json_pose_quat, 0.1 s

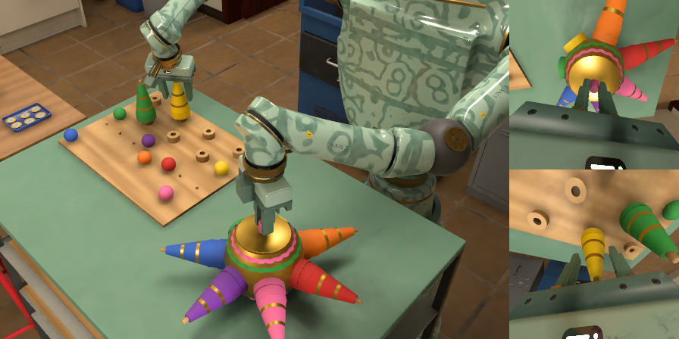R 349 -485 948, -22 -15 -96, 56 -83 0, 53. L 574 25 1014, 0 -1 -100, 38 93 -1, 16. Base. Camera 1050 468 1700, -54 -53 -65, -69 72 -2
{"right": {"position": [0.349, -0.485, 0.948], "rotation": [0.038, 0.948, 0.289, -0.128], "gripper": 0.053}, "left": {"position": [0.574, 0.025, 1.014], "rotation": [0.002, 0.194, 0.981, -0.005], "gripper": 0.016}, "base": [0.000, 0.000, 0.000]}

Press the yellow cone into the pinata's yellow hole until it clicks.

{"right": {"position": [0.349, -0.486, 0.927], "rotation": [0.038, 0.948, 0.290, -0.128], "gripper": 0.051}, "left": {"position": [0.573, 0.024, 1.010], "rotation": [0.001, 0.192, 0.981, -0.005], "gripper": 0.000}}
